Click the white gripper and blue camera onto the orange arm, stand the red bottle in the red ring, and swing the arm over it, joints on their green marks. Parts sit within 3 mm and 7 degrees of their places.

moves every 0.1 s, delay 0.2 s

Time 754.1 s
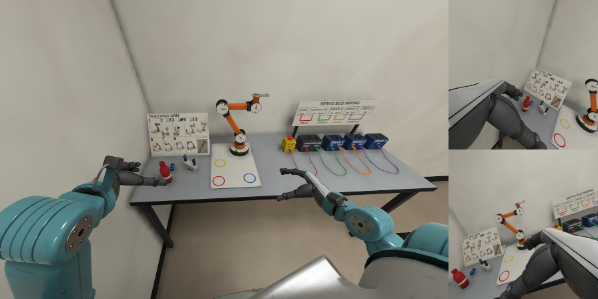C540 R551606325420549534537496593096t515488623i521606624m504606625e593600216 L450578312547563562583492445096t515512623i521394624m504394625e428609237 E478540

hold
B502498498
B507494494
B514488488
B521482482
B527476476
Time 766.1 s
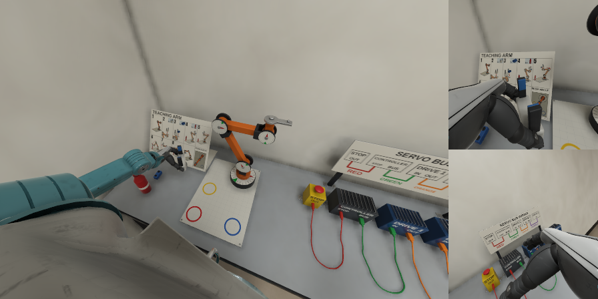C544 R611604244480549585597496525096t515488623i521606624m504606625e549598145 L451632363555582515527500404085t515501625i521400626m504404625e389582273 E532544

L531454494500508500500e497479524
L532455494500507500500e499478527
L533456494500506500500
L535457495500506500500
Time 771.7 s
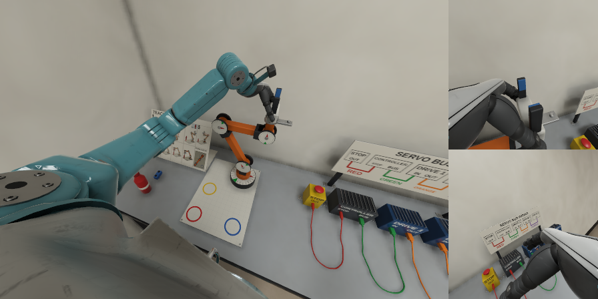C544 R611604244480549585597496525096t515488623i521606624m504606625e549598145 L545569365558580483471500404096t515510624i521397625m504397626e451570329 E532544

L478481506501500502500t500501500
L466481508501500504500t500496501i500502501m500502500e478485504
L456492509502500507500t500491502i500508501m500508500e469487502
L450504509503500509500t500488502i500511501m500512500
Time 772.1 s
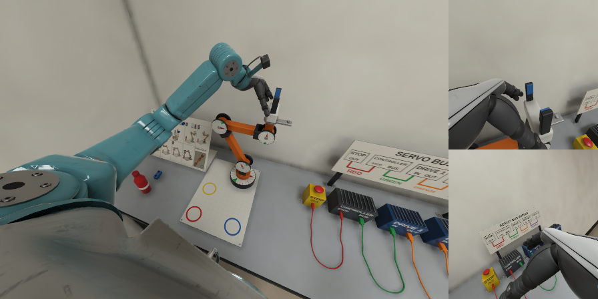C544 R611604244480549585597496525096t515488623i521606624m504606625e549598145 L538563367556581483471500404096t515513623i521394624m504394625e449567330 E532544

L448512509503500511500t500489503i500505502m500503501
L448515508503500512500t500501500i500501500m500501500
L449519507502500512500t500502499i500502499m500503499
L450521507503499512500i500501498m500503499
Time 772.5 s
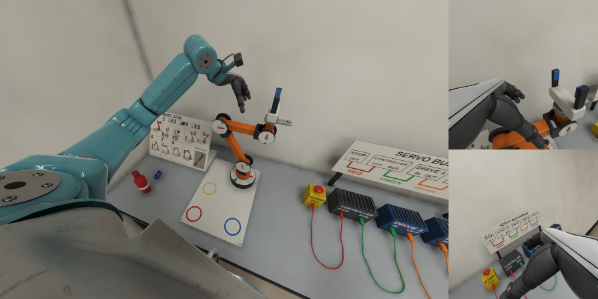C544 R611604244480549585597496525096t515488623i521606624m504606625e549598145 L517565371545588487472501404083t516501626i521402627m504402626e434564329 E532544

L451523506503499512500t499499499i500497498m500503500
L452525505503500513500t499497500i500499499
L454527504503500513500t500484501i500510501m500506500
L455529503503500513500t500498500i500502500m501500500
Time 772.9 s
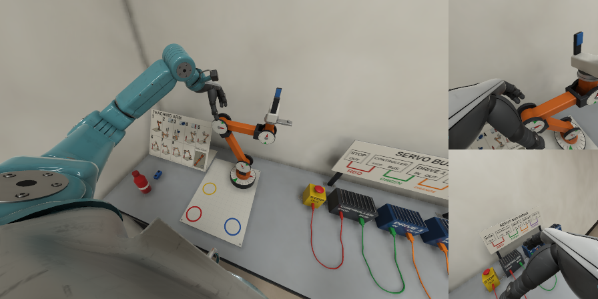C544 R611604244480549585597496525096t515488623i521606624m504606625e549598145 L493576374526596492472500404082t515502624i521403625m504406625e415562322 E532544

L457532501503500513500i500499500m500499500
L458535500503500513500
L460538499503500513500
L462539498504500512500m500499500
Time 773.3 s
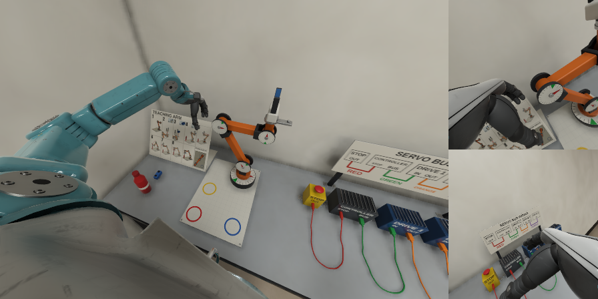C544 R611604244480549585597496525096t515488623i521606624m504606625e549598145 L474590375508600497472499404078t515499625i521406626m504407625e402558314 E532544

L464541497504500512500
L466542496503499512500
L467544496503499512500
L468545495503500512500
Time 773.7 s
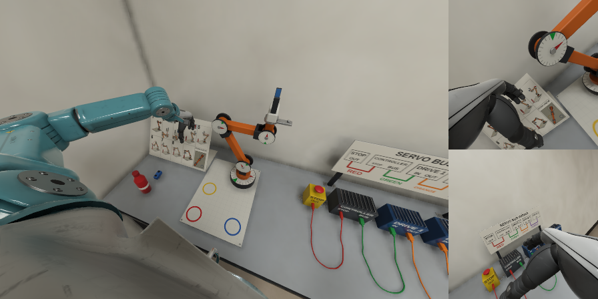C544 R611604244480549585597496525096t515488623i521606624m504606625e549598145 L459605375492600502473500404079t515500625i521406626m504406625e396553309 E532544

L468545494503500512500
L469545494503500512500
L469546494503500512500
L469546495503500511500
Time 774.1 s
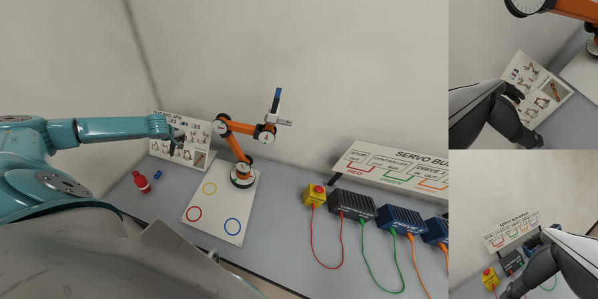C544 R611604244480549585597496525096t515488623i521606624m504606625e549598145 L443626373473596507473499404079t515500625i521406626m504406625e393553306 E532544

L468545495504500511500
L469545496504500511500
L470545497503499512500e507525497
L473542499503499511500
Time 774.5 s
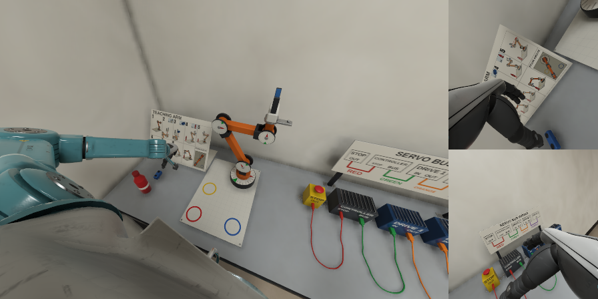C544 R611604244480549585597496525096t515488623i521606624m504606625e549598145 L431643371460591511473500404079t515500625i521406626m504406625e393559305 E532544

L480533500503500509500
L487523500502500507500
L494511500501500504500
hold
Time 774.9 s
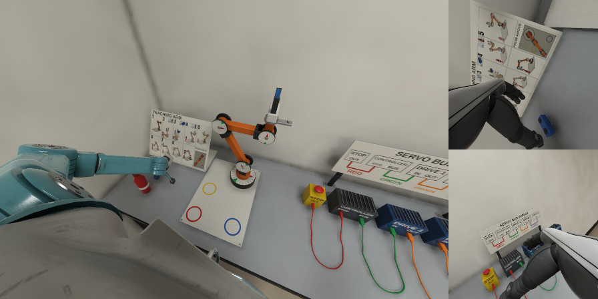C544 R611604244480549585597496525096t515488623i521606624m504606625e549598145 L419659371446583514474500403079t515500625i521406626m504406625e397571303 E532544

hold
hold
L496506502t500496500i500504500m500505500
L490513504500501500500
L484523506t500499500i500501500m500501500
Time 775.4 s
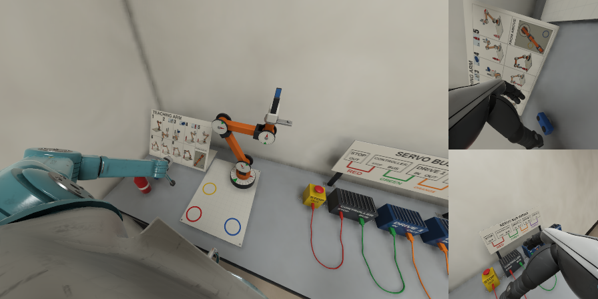C544 R611604244480549585597496525096t515488623i521606624m504606625e549598145 L419660371445582514474500403079t515500625i521406626m504406625e398572303 E532544

L480528507501502501500t500492500i500504500m500502500
L481528506t500499500i500501500m500501500
L484524505t500494500i500504500m500503500
L487518504t500503500i500499500m500499500
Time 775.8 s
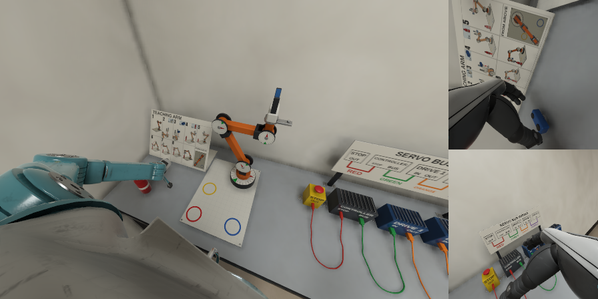C544 R611604244480549585597496525096t515488623i521606624m504606625e549598145 L413669373445582516473500404071t515496625i521410626m504410625e400577302 E532544

L490514503i500499500m500499500
L495508502t500503500m500499500
L499503501
hold
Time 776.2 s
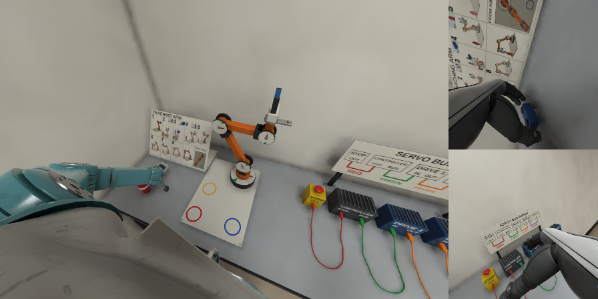C544 R611604244480549585597496525096t515488623i521606624m504606625e549598145 L407678375444582516472500404070t515495625i521411626m504410625e404584301 E532544

Lt500498500i500502500m500503500
Lt500493500i500507500m500508500
Lt500489500i500511500m500512500
Lt500489500i500511500m500512500
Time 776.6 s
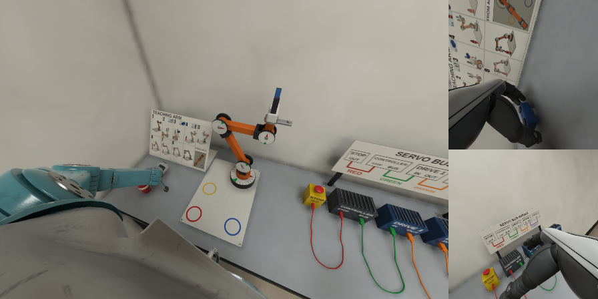C544 R611604244480549585597496525096t515488623i521606624m504606625e549598145 L407678375445582516472500404067t515494625i521412626m504412625e404584301 E532544

Lt500490500i500512500m500512500
Lt500502500i500501500m500500499
Lt501486498i500507499m500503499
Lt502470493i499516496m500507497
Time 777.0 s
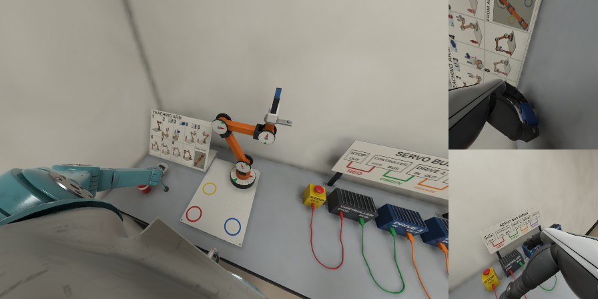C544 R611604244480549585597496525096t515488623i521606624m504606625e549598145 L407678375445582516472500404049t515488625i521424626m504424626e404584301 E532544

Lt503461489i499523494m500512497
hold
Lt503461488i499527493m501516496
hold
hold
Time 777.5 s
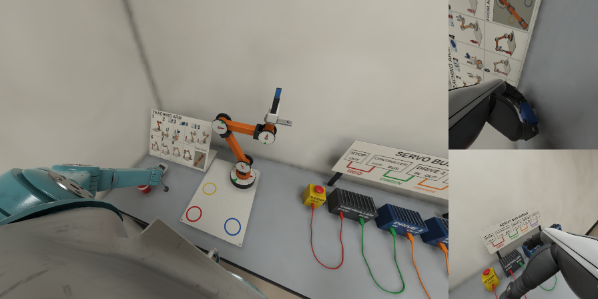C544 R611604244480549585597496525096t515488623i521606624m504606625e549598145 L407678375445582516472500404046t515484624i521423626m504423625e404584301 E532544

L500492500
L501482500
L507470498
L515462495
L525458493
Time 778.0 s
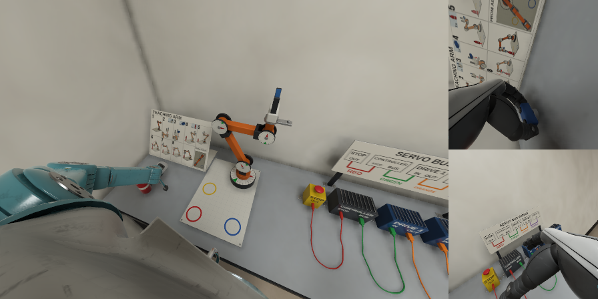C544 R611604244480549585597496525096t515488623i521606624m504606625e549598145 L407675375445582517472500404045t515484625i520424626m504424625e402581301 E532544

L533460490
L538462489
L540464488
L541466488e503493508
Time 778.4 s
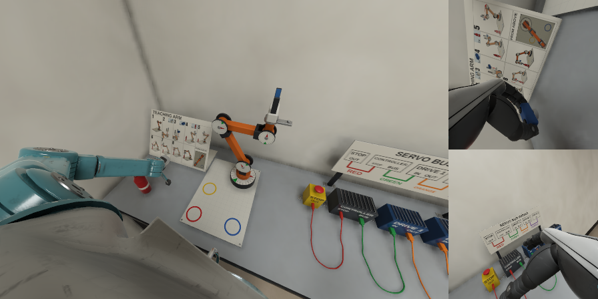C544 R611604244480549585597496525096t515488623i521606624m504606625e549598145 L416658372445582517472501404045t515484625i520424626m504424625e396570302 E532544

L542467488
L542468488
L543469487
L543469487
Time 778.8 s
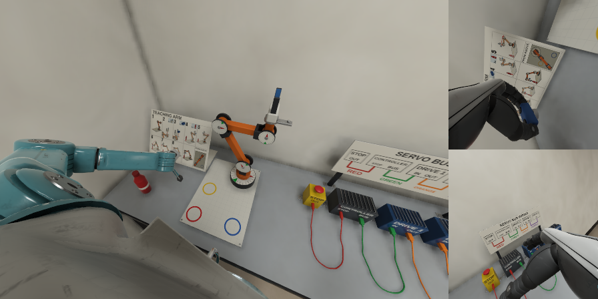C544 R611604244480549585597496525096t515488623i521606624m504606625e549598145 L434643367445582517472501404045t515484625i520424626m504424625e397567305 E532544

L543469486
L543470486
L543470486
L543470486500500500500
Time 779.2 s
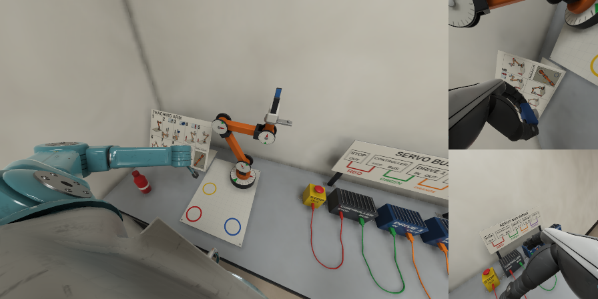C544 R611604244480549585597496525096t515488623i521606624m504606625e549598145 L454628360445582517472500404045t515484625i520424626m504424625e406575309 E532544

L541472486
L531479489
L520487493
L516491494e515499509
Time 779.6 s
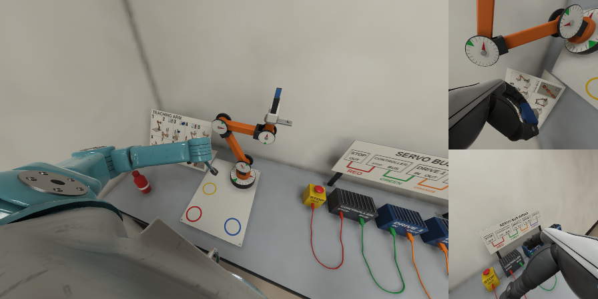C544 R611604244480549585597496525096t515488623i521606624m504606625e549598145 L471616354445582517471500404045t515484625i520424626m504424625e419582314 E532544

L517491494500501499500e513477521
L515490495e510458529
L512490496e511456527
L516488493499499500500e520456525
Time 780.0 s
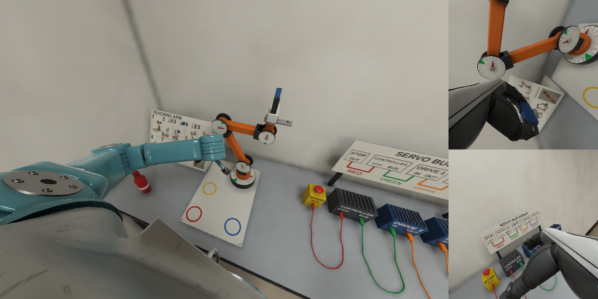C544 R611604244480549585597496525096t515488623i521606624m504606625e549598145 L478613352445582517471501404045t515484625i520424626m504424625e425579319 E532544

L523485490e530455524
L527481489e536456520
L532478487e541456516
L537473484e547454511
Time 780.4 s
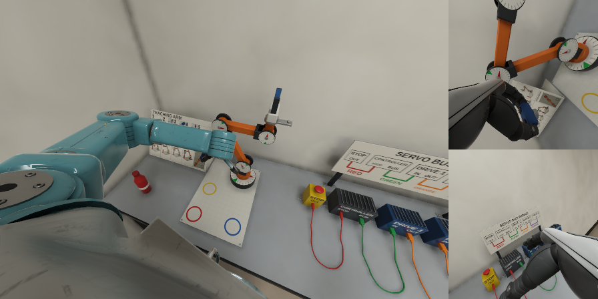C544 R611604244480549585597495525096t515488623i521606624m504606625e549598145 L485607349445582517471501404045t515484625i520424626m504424625e433560330 E532544

L540470481500501500500t502460487i500526493m500515496e550455505
L542470480e551457499
L542471479499501500500e549460493
L541470478499501500500e545459488
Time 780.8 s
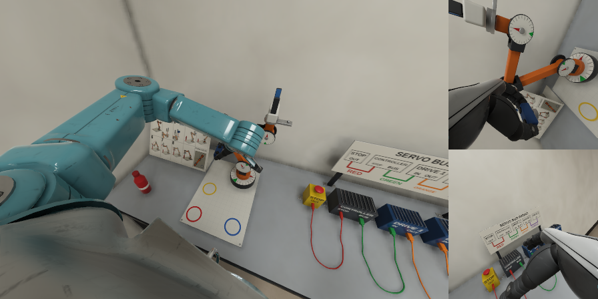C544 R611604244480549585597495525096t515488623i521606624m504606625e549598145 L500597342445582518471501404045t515484625i520424626m504424625e452541334 E532544

L540470477e545456481
L540471477500501500500e542457476
L541469479500502500500e539460472
L542470482e534473474
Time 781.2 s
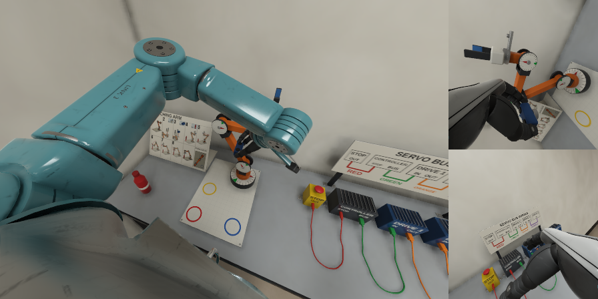C544 R611604244480549585597496525096t515488623i521606624m504606625e549598145 L517584333445582518469500405045t514484625i521424626m504424625e472523329 E532544

L543472491500502500500e530487478
L544474503e527494480
L541478518500502499500e523498484
L538483531500502499500e519506489
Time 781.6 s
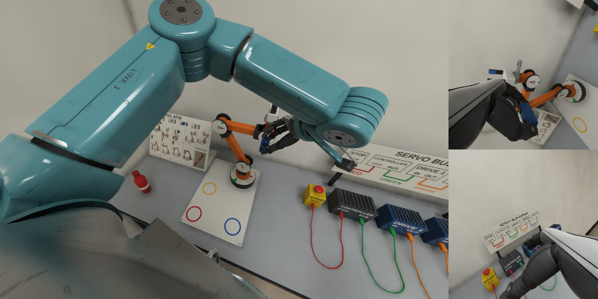C544 R611604244480549585597496525096t515488623i521606624m504606625e549598145 L537570326445581519467500406045t514484625i521424626m504424625e490511316 E532544

L534488540e517519495
L530492545e520528496
L526496547501501500500e522530493
L522499547e524529487
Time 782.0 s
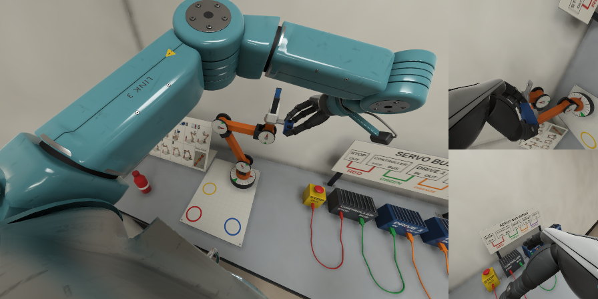C544 R611604244480549585597496525096t515488623i521606624m504606625e549598145 L552564336446582519466499406045t514484625i521424626m504424625e497515313 E532544

L515501539501502500500
L509503528
L504503516t504461487
L501502507
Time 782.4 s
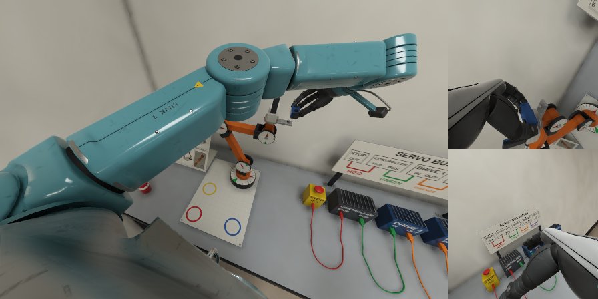C544 R611604244480549585597496525096t515488623i521606624m504606625e549598145 L561563354446582519465499406045t514484625i521424626m504424625e507525307 E532544

hold
hold
hold
hold
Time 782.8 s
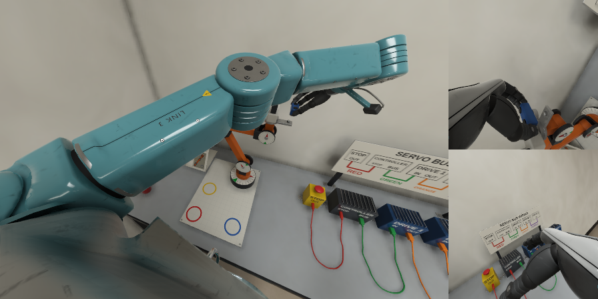C544 R611604244480549585597496525096t515488623i521606624m504606625e549598145 L562563358446582520464500407045t514484624i521424626m504424625e509527305 E532544

L499508501501500501500
L497515502
L497517502501500501500
L498514501e499511506
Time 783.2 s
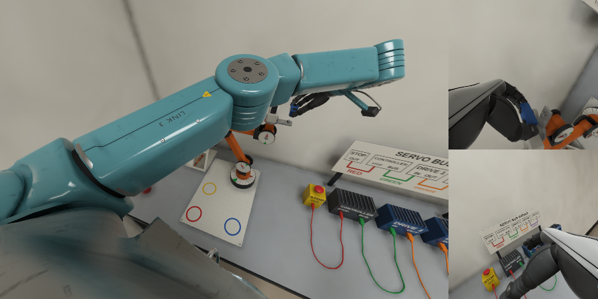C544 R611604244480549585597496525096t515488623i521606624m504606625e549598145 L562566358446581521464500407045t514484624i521424626m504424625e509528305 E532544

L499513500t505460487
L498513501
L497514501
L496517502
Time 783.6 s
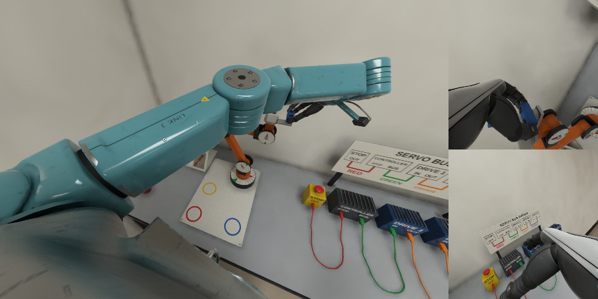C544 R611604244480549585597496525096t515488623i521606624m504606625e549598145 L561571359445581522464501407045t514484624i521424626m504424625e508532308 E532544

L496517503
L495514503
L494508503
L495502503
